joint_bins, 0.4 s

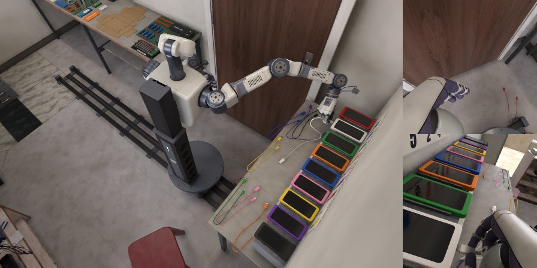R joints 106 27 125 47 8 86 -36, 393 -719 920, -8 -35 -93, -98 18 2, 0, tips 16 37 105, 18 58 109, 6 45 63, -10 43 56, -22 41 51. L joints 14 27 -26 126 51 -96 53, 364 65 785, -50 -44 -74, -86 21 46, 96, tips 15 12 123, 21 -106 124, 4 -106 125, -13 -107 122, -28 -104 102. Torso joints 609. Base. Camera -589 -728 2104, 39 39 -84, 59 -80 -10

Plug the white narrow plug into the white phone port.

124 132 128 121 129 130 130 0 128 128 128 128 128 128 128 128 128 128 128 128 128 128 128 128 128 127 128 128 128 128 255 128 128 128 128 128 128 128 128 128 128 128 128 128 128 128 128 128 128 128
